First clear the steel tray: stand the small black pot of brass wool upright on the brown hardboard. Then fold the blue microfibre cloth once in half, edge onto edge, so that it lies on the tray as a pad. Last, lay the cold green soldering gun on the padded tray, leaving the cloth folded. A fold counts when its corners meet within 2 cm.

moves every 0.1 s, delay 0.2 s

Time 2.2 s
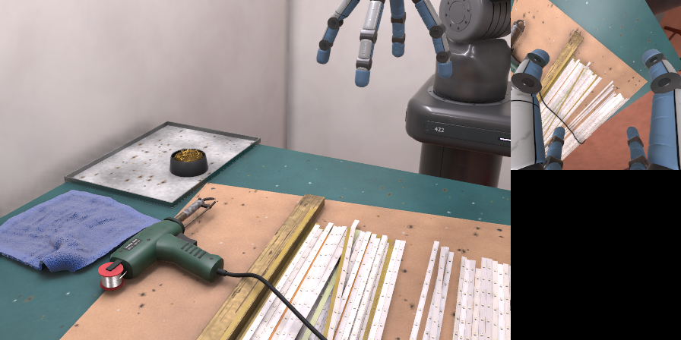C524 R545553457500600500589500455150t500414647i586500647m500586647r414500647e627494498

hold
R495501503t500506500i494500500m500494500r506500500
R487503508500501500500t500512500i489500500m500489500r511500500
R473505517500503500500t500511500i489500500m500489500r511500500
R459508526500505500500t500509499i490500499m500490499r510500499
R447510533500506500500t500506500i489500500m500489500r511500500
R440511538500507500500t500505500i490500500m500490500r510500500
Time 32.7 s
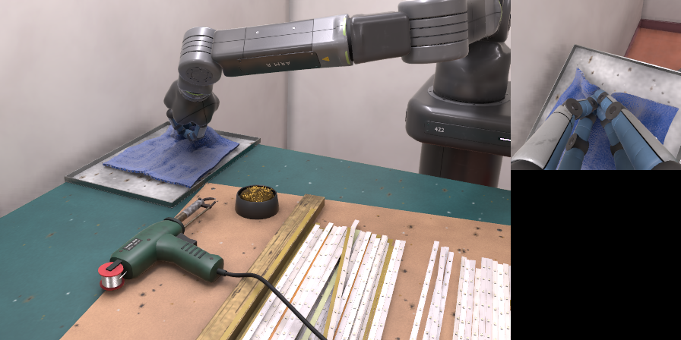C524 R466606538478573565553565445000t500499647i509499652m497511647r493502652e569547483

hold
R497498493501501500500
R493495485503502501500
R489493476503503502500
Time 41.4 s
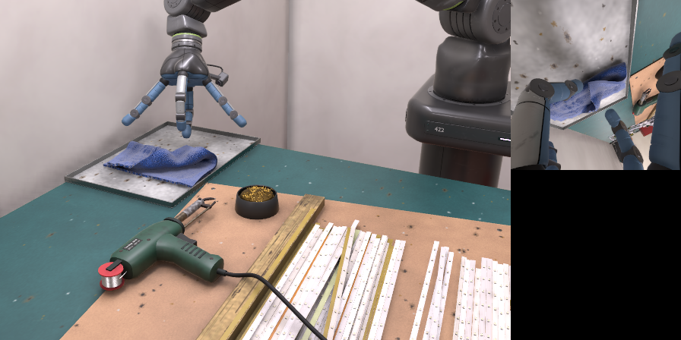C524 R467602525498583445498444417049t500465647i610500633m500530646r389500632e544517520

Rt500501500i503500497m500501500r497500497
Rt500501500i504500496r496500496
Rr496500496
hold
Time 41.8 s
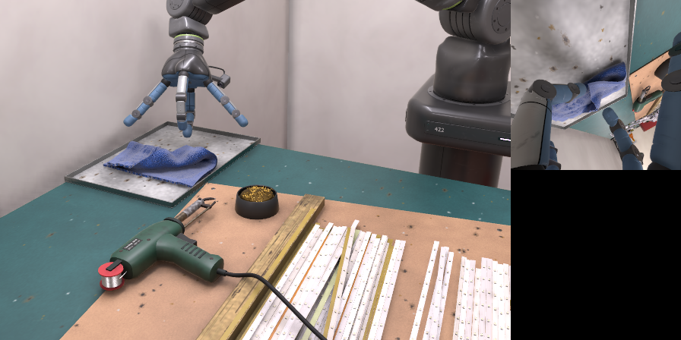C524 R467602525497582443497443418041t500470646i612500631m500526645r390500633e544517522

hold
R500504497r494500494
R500508494
R500512491
R500514490r496500496
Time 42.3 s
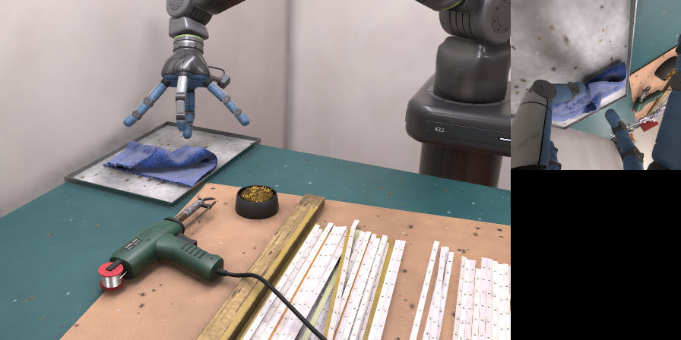C524 R467603525497582443497443418045t500470646i615500629m500531646r390500633e544517522

R500514489
R500513490
R500509493
hold
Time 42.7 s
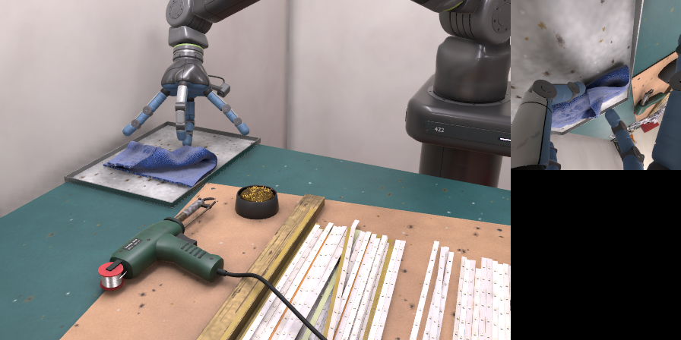C524 R467607522497582443497443418045t500470646i615500629m500531646r389500633e543519520

R500502498r496500496
hold
hold
hold
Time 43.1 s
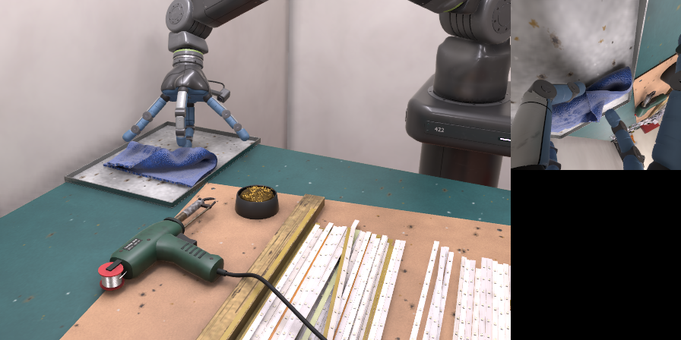C524 R467608521497582443497443418045t500470646i615500629m500531646r390500633e543520520

Rt500502500m500498500
Rt500504500m500496500
hold
Rt500504500m500496500
Rt500504500m500496500
Rt500504500m500496500
Rt500504500m500496500
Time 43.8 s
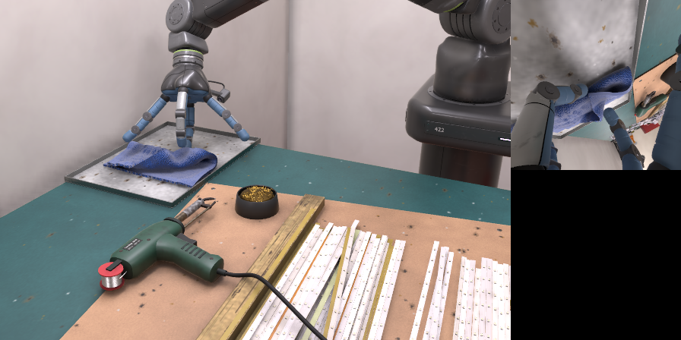C524 R467608521497582443497443418036t500474646i615500629m500527646r390500633e543520519

Rt500504500m500496500
Rt500504500m500496500
Rt500504500m500496500
Rt500504500m500495500
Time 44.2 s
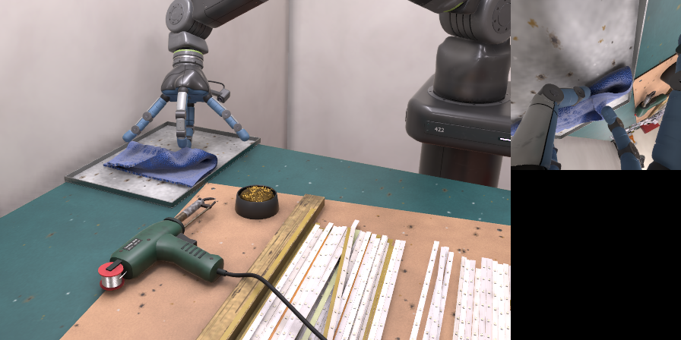C524 R467608521497582443497443418027t500479646i615500629m500522646r390500633e543520519

Rt500504500m500495500
Rt500504500m500495500
Rt500504500m500495500
Rt500504500m500495500
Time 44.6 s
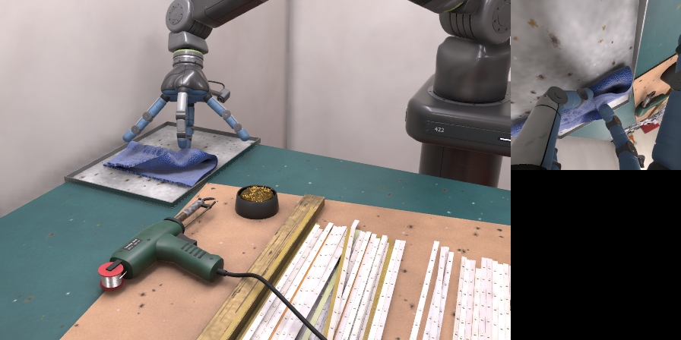C524 R467608521497582443497443418017t500484646i615500629m500517647r390500633e543520519

Rt500504500m500495500
Rt500504500m500495500
Rt500504500m500495500
Rt500504500m500495500
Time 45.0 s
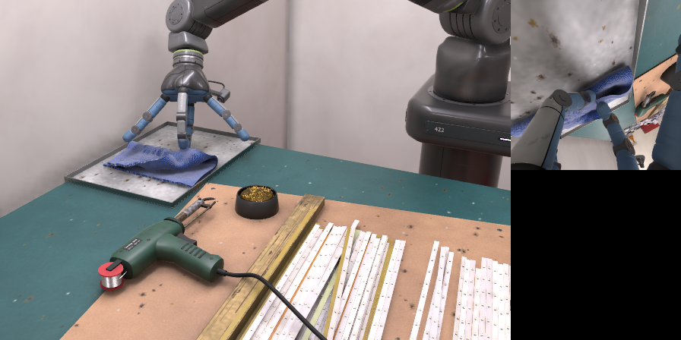C524 R467608521497582443497443418007t500489646i615500629m500512647r390500633e543520519

Rt500504500m500494499
Rt500505500m500494499
Rt500506500m500493501
Rt500507499m500491501
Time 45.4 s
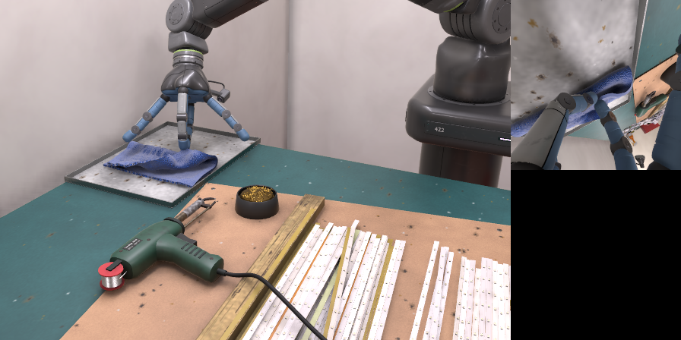C524 R467608521497582443497443418000t500492647i615500629m500508648r390500633e543520519

Rt500507496i500500501m500486497r496500496
Rt500517490i497500503m500473483r498500498
Rt500526482i494500505m500460469r501500501
Rt500529479i494500505m500457464r504500503
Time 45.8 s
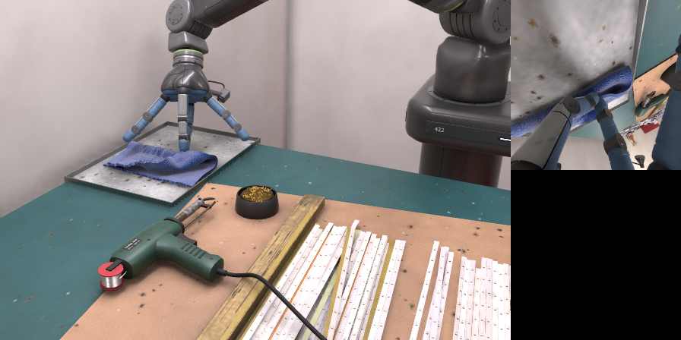C524 R467608521497582443497443418000t500494648i615500629m500506651r390500633e543520519

Ri494500505m500457465r505500504
Ri494500505r505500504
Rt500526481i493500505r506500504
Ri493500505r504500502
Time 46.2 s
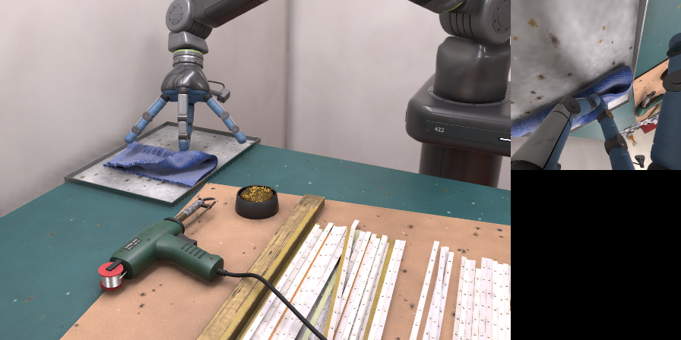C524 R467608521497582443497443418000t500497647i608500634m500506651r394500637e543520519

Ri493500504r502500502
Ri493500504r504500502
Ri494500504r506500503
Ri494500503r505500503
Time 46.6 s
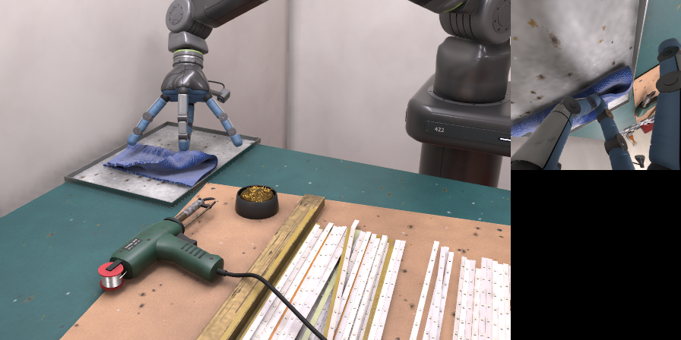C524 R467608521497582443497443418000t500498647i600500640m500506651r399500640e543520519

Rr505500503
Ri498500501r505500502
Ri497500501r503500501
hold
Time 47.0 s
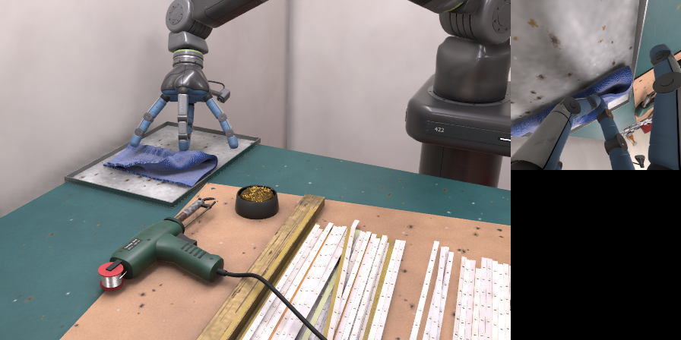C524 R467608521497582443497443418000t500498647i593500644m500506651r405500643e543520519

Rr502500501
Ri498500501
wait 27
R500500499
R500500494503500500500
R500500489506499500500
R500500483510498500500
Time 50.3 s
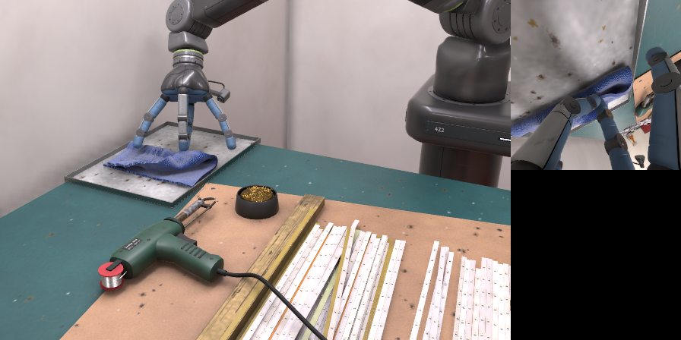C524 R467608521497582443497443418000t500498647i589500645m500506651r410500645e543520519

R500501481512497500500
R501502479513497500500
R502503479514497500500
R502503480513497500500
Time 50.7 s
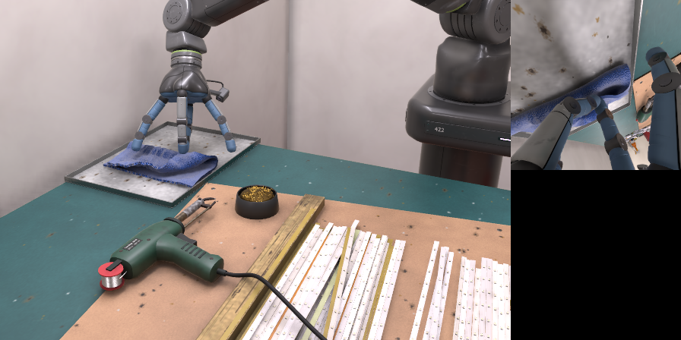C524 R467609517498586449498449414000t500498647i589500645m500506651r410500645e546520515

R502502482512497500500
R501502488509498500500
hold
R500501497
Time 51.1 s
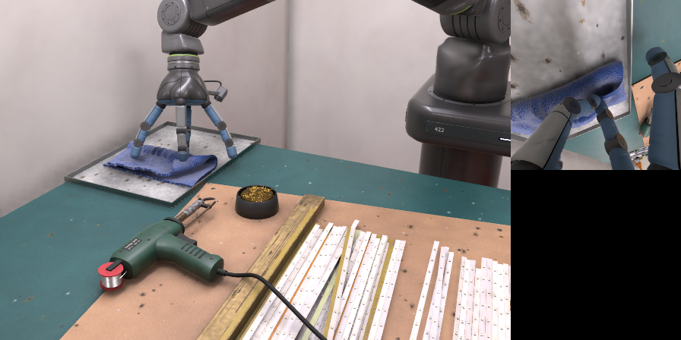C524 R467610511500592462501462408000t500498646i589500645m500506651r410500645e549521509

hold
hold
hold
R501499496503499500500
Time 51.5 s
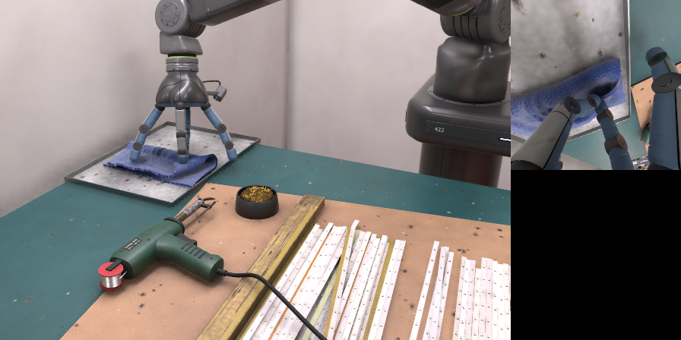C524 R467610510500594466502466406000t500498646i589500645m500506651r410500645e550521507

R502498491506498500500
R503498486509497500500
R503498483512497501500
R503498481513496501500
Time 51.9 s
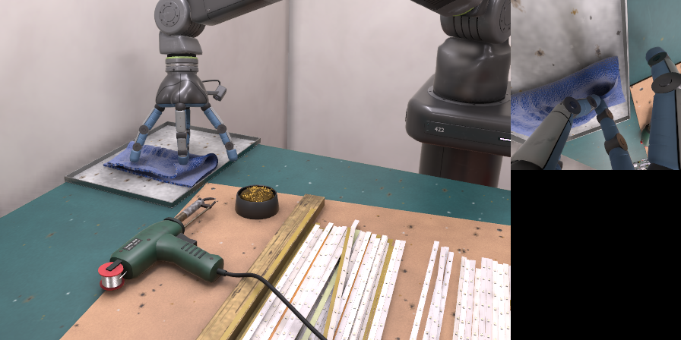C524 R468610508501595469503469405000t500498646i589500645m500506651r410500645e551522506

R503498481513496501500
R503498483512497501500
R503498484510497500500t500525482m500457466
R502498489508498500500t500509492i507500497m500478485r494500497
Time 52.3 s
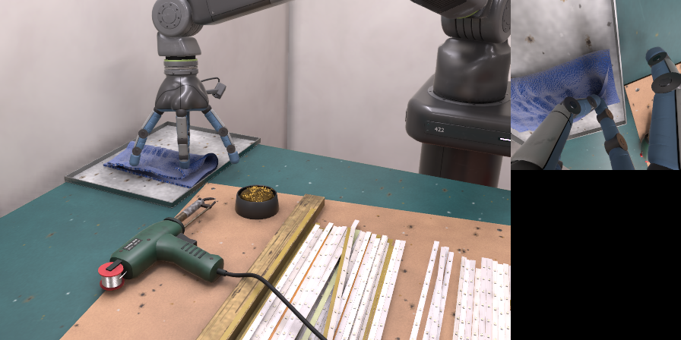C524 R469609503501598482507482402000t500498646i589500645m500506651r410500645e555523500

R501497494t500479501i514500492m500507495r486500492
Rt500454501i523500485m500541497r477500485
R500497500t500455501m500543498
R500497500t500471499i513500490m500535500r488500491
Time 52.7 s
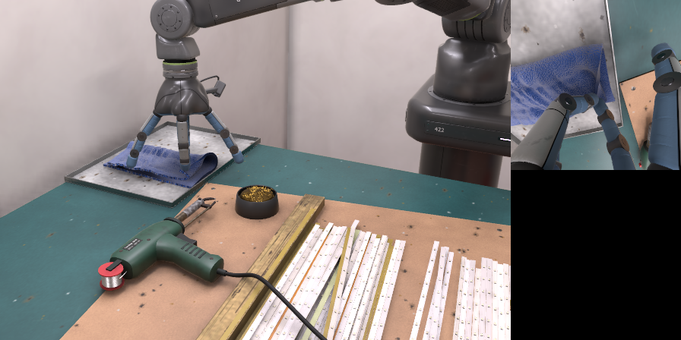C524 R469608500501599490509490401001t500489646i598500641m500506647r402500641e557525497

R500496500t500488498m500521498r495500495
R500496500
R500495500
R500491499t500499500
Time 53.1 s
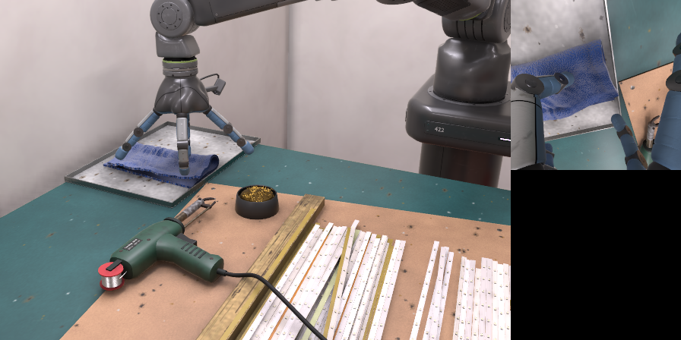C524 R469608500501599490509490401081t500450647i614500630m500547647r387500630e557525497

R499485499500499500500r500500501
R498478498501497500500
R495473499501494501500r500500501
R491470500503490501500
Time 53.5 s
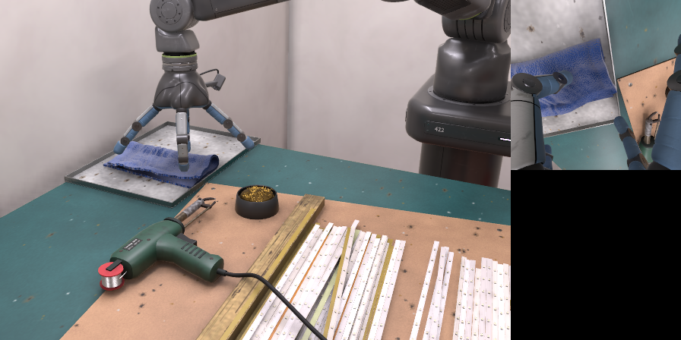C524 R469605500501600490509490401087t500448646i615500629m500552646r385500629e558524497

R487470502504486501500
R483473504506483501500r499500499
R481476505506481501500
R483481506506483502500
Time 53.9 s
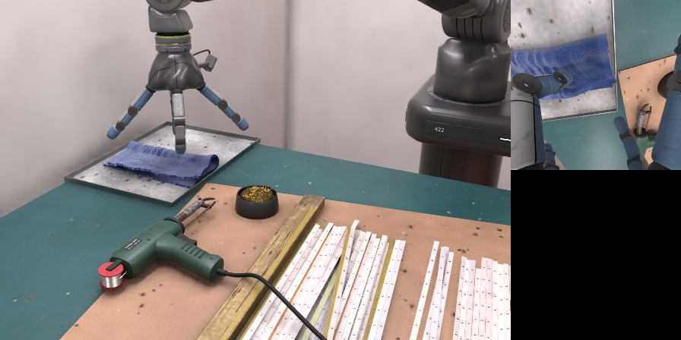C524 R466596500501600493519493402087t500448646i615500629m500552646r387500630e557522499

R486486505505486501500
R491491503503491501500
hold
hold
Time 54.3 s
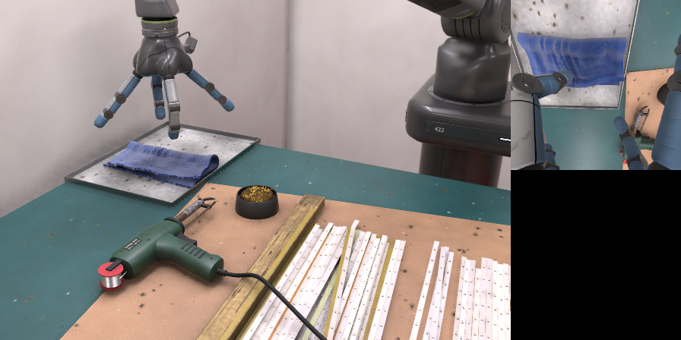C524 R461590502500600499536499407087t500448646i615500629m500552646r386500630e553523502

hold
hold
R499503505500495500500t500494500m500506500
R499507509500490500500t500489500m500511500
R499512516500483500500t500484500m500516500
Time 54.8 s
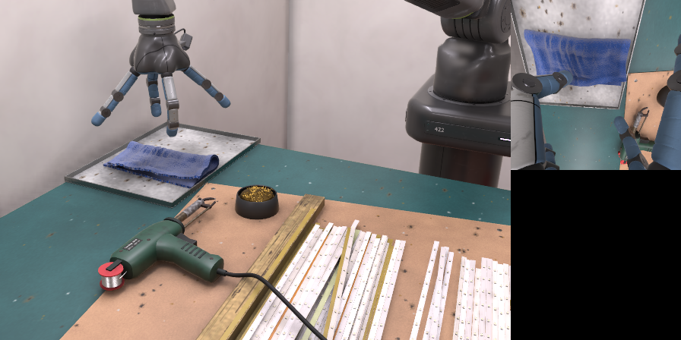C524 R461589502500600500539500408087t500448646i615500629m500552646r386500630e552524503

R499515519500479500500t500484500m500517500
R498516522500476500500
R498517522500475500500
R498517523500475500500
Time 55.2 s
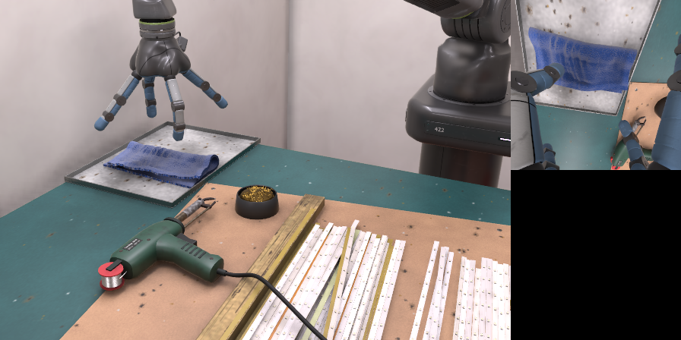C524 R460592506500600500551500414117t500433647i615500629m500566647r386500630e552524504

R498517523500475500500
R498518524500475500500
R498518523500475500500
R498518520500479501500
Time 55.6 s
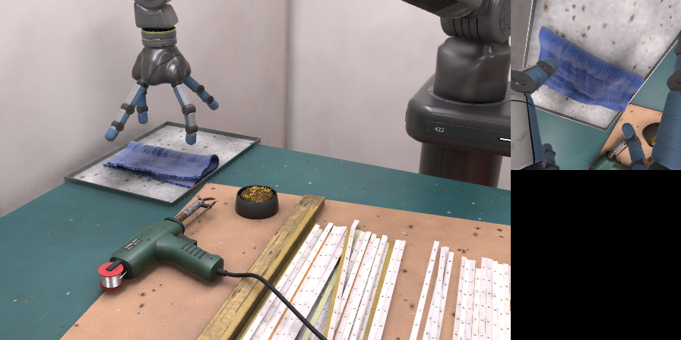C524 R460597512500600500572500430129t500428647i615500629m500573647r386500630e550524506

R499518516500483500500
R499517510500489500500
R500516507500493500500
R500516504
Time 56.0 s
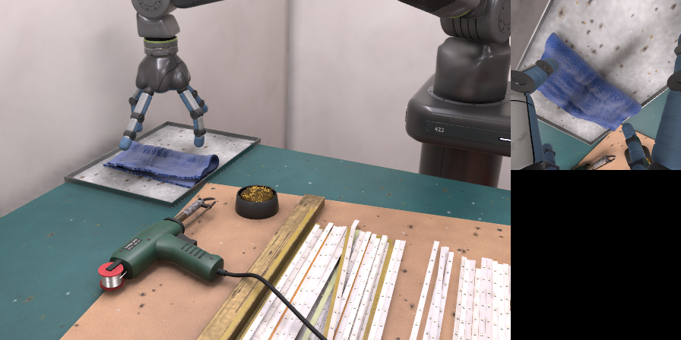C524 R459603519500600500586500449129t500427647i615500629m500573647r386500630e549524507

R500515502
R500515500
R500514500
R499511499500502500500
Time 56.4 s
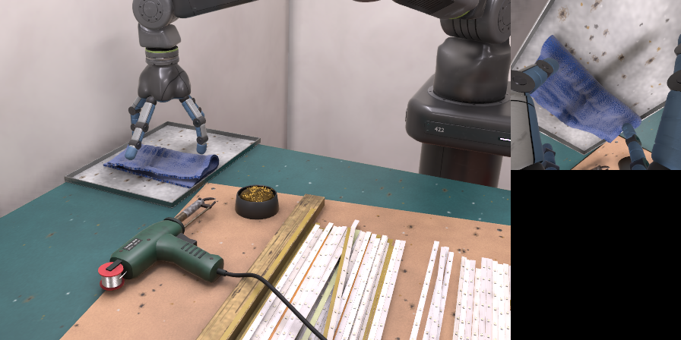C524 R459607520500600500589500454129t500427647i615500629m500573647r386500630e548526508

R497507498500505500500
R496503497500507500500
R495502497500508500500
R495501497500509500500
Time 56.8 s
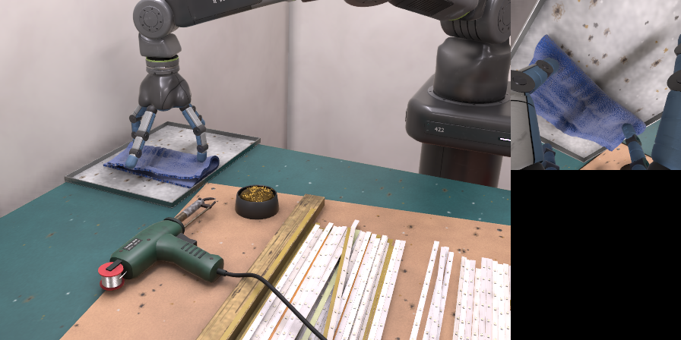C524 R459611520500600500588500453129t500427647i615500629m500573647r386500630e547528508

R495502497500508500500
R497501497500506500500
hold
hold
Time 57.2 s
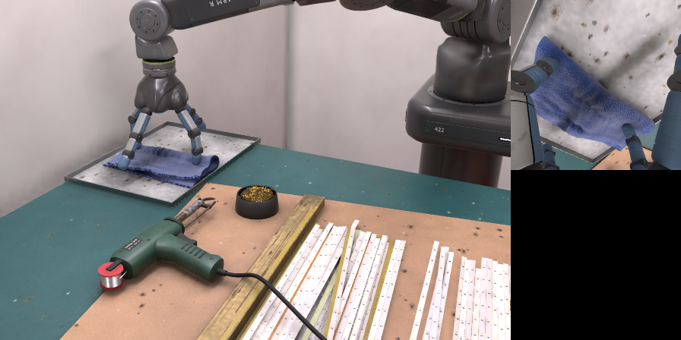C524 R457612519500600500584500445129t500427647i615500629m500573647r386500630e546529508

hold
hold
R500492500
R500483500t500504500m500497500r499500499
R500473499501502501500t500510500m500492500
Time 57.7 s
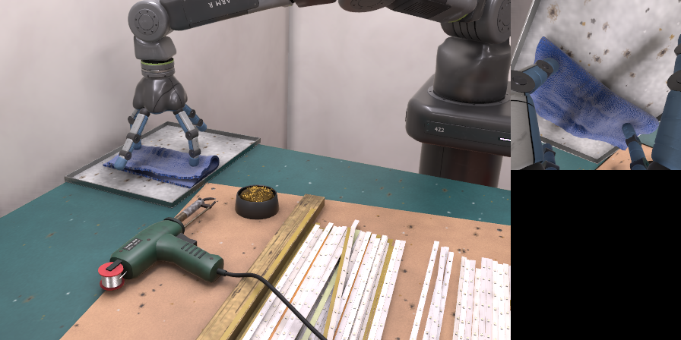C524 R457612519500600500582500443129t500427647i615500629m500573647r386500630e546530508

R499470497502505502500t500513500m500488500
R499474494504511503500t500509500m500488500
R499481492505516504500t500505500m500488500
R499489489507520505500t500503500m500488500
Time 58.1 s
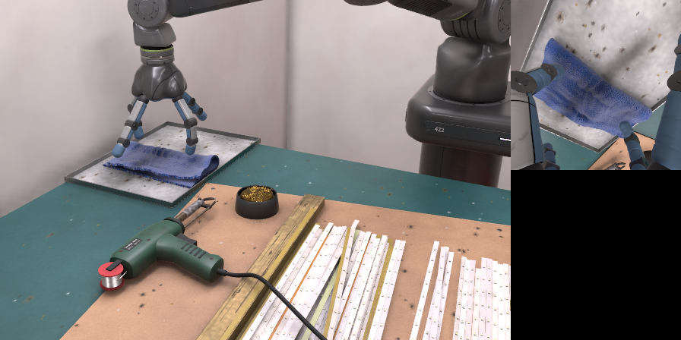C524 R457605519499600501581501441110t500438647i615500629m500564647r387500631e547527508

R498495488507522506500t500504500m500488500
R498499488508523506500t500506500m500488500
R498500488508523507500t500508500m500488500
R498502488508523507500t500509500m500488500
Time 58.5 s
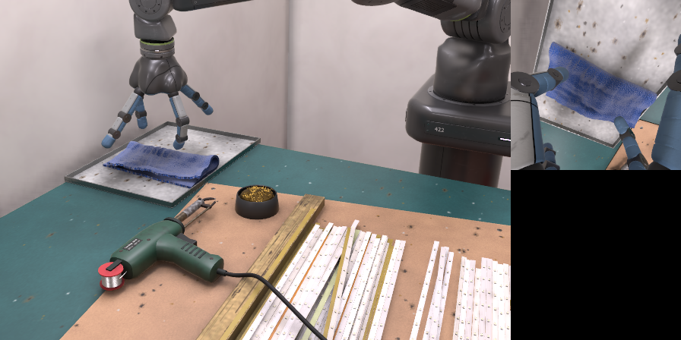C524 R456601516495600508567510426091t500443647i615500629m500551647r387500631e550527504

R498501487508523507500t500511500m500488500
R498502488508524507500t500512500m500488500
R498501487508524506500t500512500m500495500
R498502488508524506500t500512500m500495500
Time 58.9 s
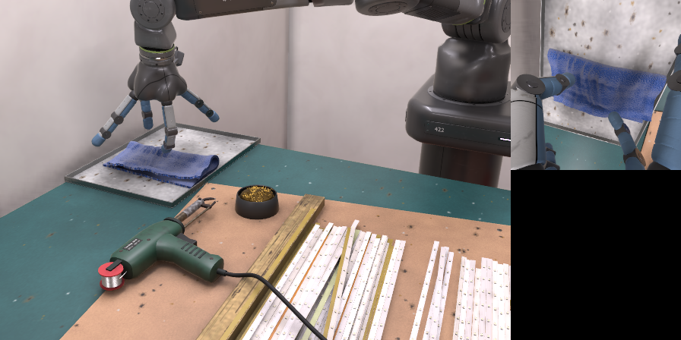C524 R456601512491598518546520414066t500454647i615500629m500537647r387500631e552531500

R498502488508523506500t500506500m500498500
R498502488508523507500t500509497i497500502m500483494r500500499
R498502488508523507500t500502500i500499500m500498500r498500498
R497501488508523507500t500503499m500496499r498500498
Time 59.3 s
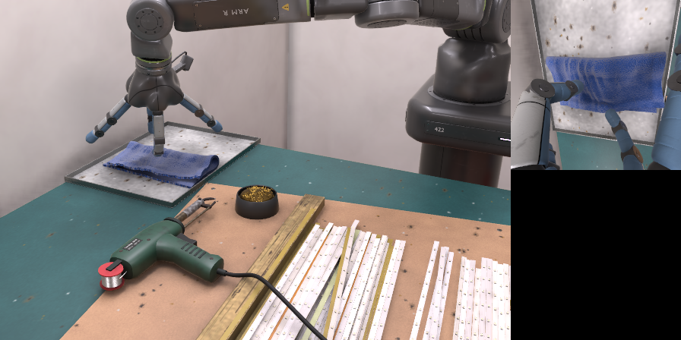C524 R455601509490595529522530407048t500467647i614500629m500531647r387500631e552536498

R497502488507523506500t500510497i497500502m500489496r499500499
R498501489507521505500t500502501i501500500m500504501r497500497
R499502491505517504500t500503499i499500501m500496498r498500498
R500501494504511503500t500495502i503500498m500509503r496500496
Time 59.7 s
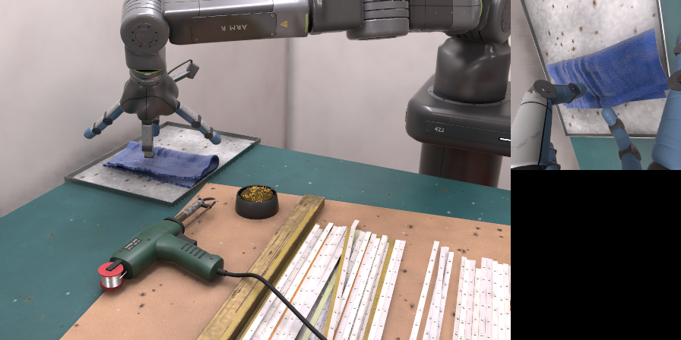C524 R454602506492592539497538408029t500475644i612500631m500520643r389500633e549542499

R500501497502506502500t500497501
hold
hold
hold
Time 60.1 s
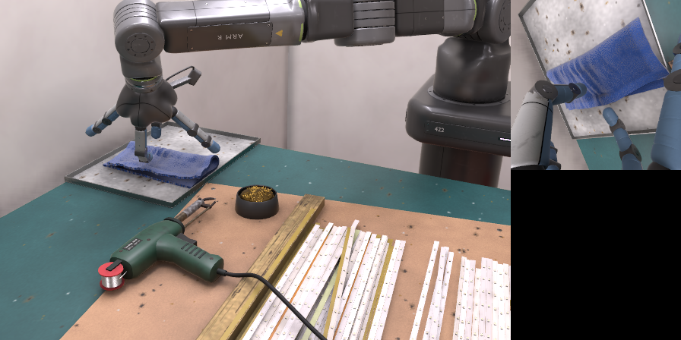C524 R454602504494590543484542411039t500471646i615500629m500527646r390500633e545546504

hold
R499505499r496500496
R499511498
R498517497
R498519497
R498520497r496500496
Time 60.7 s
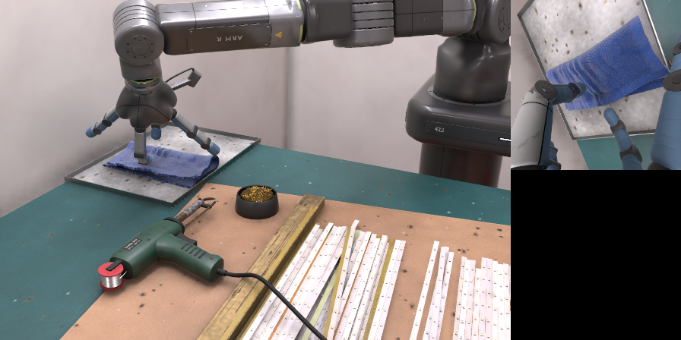C524 R454603504494590543484542411041t500471646i615500629m500528646r390500633e545547505

R498519498
R499514498
hold
Rr496500496
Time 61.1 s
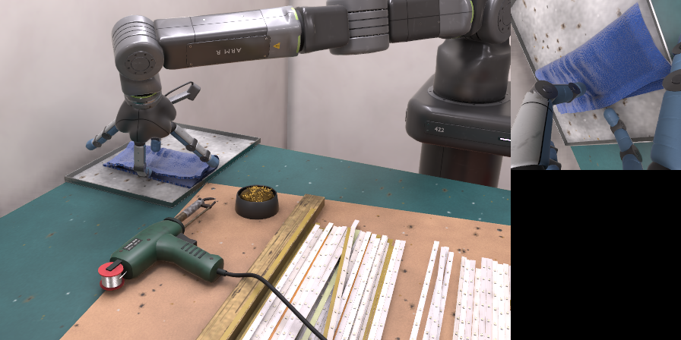C524 R453609503494590543484542411041t500471646i615500629m500528646r390500633e543550506

hold
hold
Rt500502500m500498500r495500495
Rt500504500m500496500
Rt500504500
